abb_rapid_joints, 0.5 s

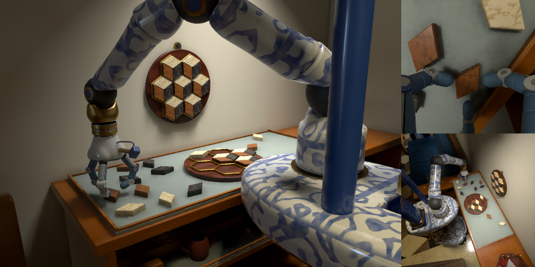R joints -69 51 -34 90 35 50 -64, 422 370 28, -1 0 -100, 9 100 0, 47, tips 0 -32 133, 27 16 133, -27 16 133. Torso joints 538. Base. Camera -343 622 374, 79 -55 -25, -58 -82 -3
MoveAbsJ [-68.6,51.3,-34.4,90.1,35.5,50.2,-64.1], vmax, fine, tool0;
g_MoveTo 46.9;
Set_thumb [0.0,-31.7,133.0];
Set_index [26.8,15.7,132.8];
Set_middle [-27.1,16.4,133.1];
Set_torso [537.9];
Set_base [0.0,0.0,0.0];

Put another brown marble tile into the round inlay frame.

MoveAbsJ [-67.9,52.5,-33.5,90.1,36.0,48.7,-64.5], vmax, fine, tool0;
g_MoveTo 44.1;
Set_thumb [0.0,-29.7,133.0];
Set_index [23.8,13.7,132.8];
Set_middle [-26.1,14.3,133.1];
